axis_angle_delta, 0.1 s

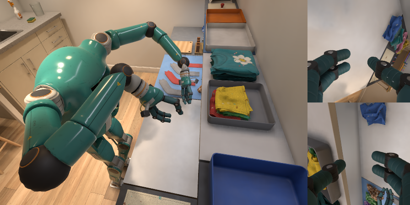R 474 -154 398, 66 7 -74, -75 0 -67, 39, tips 0 -29 145, 12 27 147, -12 28 146. L 519 182 138, 22 -71 -67, 37 -58 73, 26, tips 0 22 145, 12 -21 146, -12 -21 147. Base. Camera 526 -557 877, -20 67 -71, 97 22 -7

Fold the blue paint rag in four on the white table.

right position: -0.4 -0.8 -2.8; rotation: -0.61 0.68 -0.41 1.2; gripper: 4.0; thumb: 0.0 0.0 0.0; index: 0.0 0.0 0.0; middle: 0.0 0.0 0.0
left position: -0.5 -0.1 0.6; rotation: -0.25 0.57 0.79 5.7; gripper: 2.6; thumb: 0.0 0.0 0.0; index: 0.0 0.0 0.0; middle: 0.0 0.0 0.0
base: 0.0 0.0 0.0
